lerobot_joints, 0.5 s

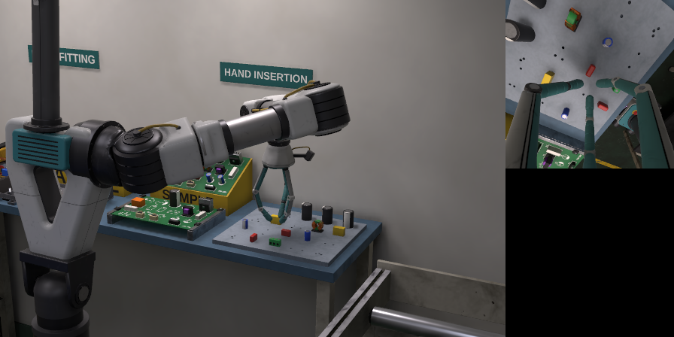R joints 114 47 -115 106 99 -75 -124, 603 -237 867, 0 1 -100, -100 0 0, 26, tips 0 -19 199, 17 10 199, -17 10 199. Torso joints 282. Base. Camera -1134 -1052 1604, 85 43 -30, 46 -89 0
{"j1.pos": 113.6, "j2.pos": 47.0, "j3.pos": -115.3, "j4.pos": 106.2, "j5.pos": 98.9, "j6.pos": -75.2, "j7.pos": -124.4, "grip.pos": 15, "thumb_x.pos": 0.0, "thumb_y.pos": -19.3, "thumb_z.pos": 199.5, "index_x.pos": 16.7, "index_y.pos": 9.7, "index_z.pos": 199.1, "middle_x.pos": -16.5, "middle_y.pos": 9.5, "middle_z.pos": 199.5, "t1.pos": 281.8, "forward.pos": 0.0, "left.pos": 0.0, "turn_left.pos": 0.0}

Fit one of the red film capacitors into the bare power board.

{"j1.pos": 112.1, "j2.pos": 48.0, "j3.pos": -116.3, "j4.pos": 104.5, "j5.pos": 97.3, "j6.pos": -74.1, "j7.pos": -126.9, "grip.pos": 15, "thumb_x.pos": 0.0, "thumb_y.pos": -19.5, "thumb_z.pos": 199.5, "index_x.pos": 17.0, "index_y.pos": 9.9, "index_z.pos": 199.2, "middle_x.pos": -17.2, "middle_y.pos": 10.0, "middle_z.pos": 199.6, "t1.pos": 281.9, "forward.pos": 0.0, "left.pos": 0.0, "turn_left.pos": 0.0}
